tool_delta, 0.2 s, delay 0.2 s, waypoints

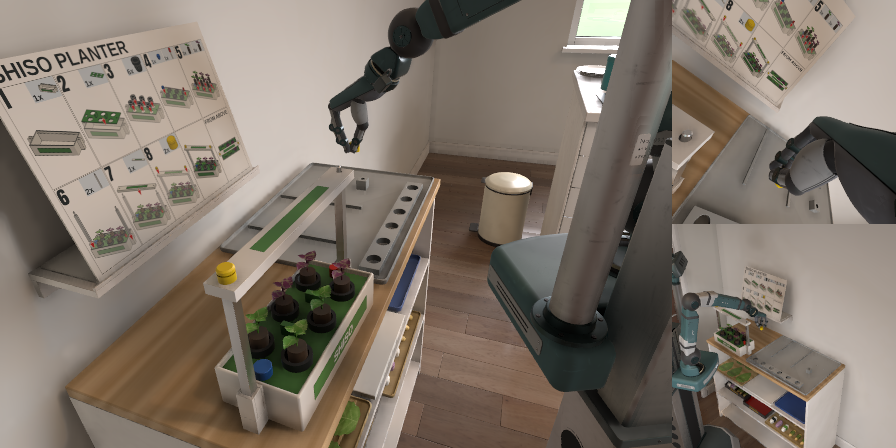R 15 307 828, 0 100 1, -85 -1 53, 0, tips 16 38 124, 22 46 124, 4 60 125. Base. Camera 1438, -2 51 86, 100 4 0

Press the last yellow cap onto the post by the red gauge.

R575470467500500483499t501515494i498492496m501493497 B500500500
